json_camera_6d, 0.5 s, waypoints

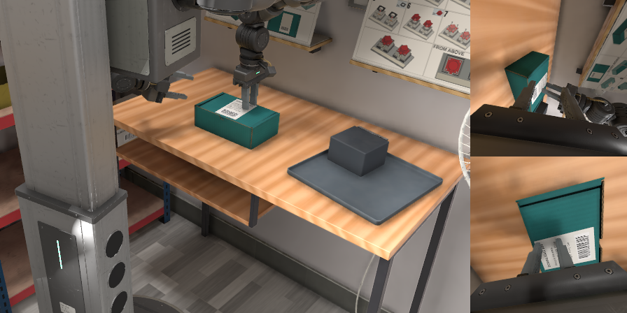R 43 -161 1645, -3 84 54, -62 41 -67, 28. L -146 -206 1607, 79 8 61, 34 -88 -32, 51. Base. Camera 1584, 5 -86 -51
{"right": {"position": [0.043, -0.161, 1.645], "rotation": [0.785, 0.352, -0.510, -0.618, 0.411, -0.670], "gripper": 0.028}, "left": {"position": [-0.146, -0.206, 1.607], "rotation": [-0.513, -0.460, 0.725, 0.339, -0.884, -0.321], "gripper": 0.051}, "base": [0.000, 0.000, 0.000]}

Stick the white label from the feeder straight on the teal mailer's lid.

{"right": {"position": [0.038, -0.160, 1.635], "rotation": [0.785, 0.351, -0.510, -0.618, 0.410, -0.670], "gripper": 0.028}, "left": {"position": [-0.146, -0.205, 1.608], "rotation": [-0.512, -0.457, 0.728, 0.334, -0.886, -0.322], "gripper": 0.051}, "base": [0.000, 0.000, 0.001]}
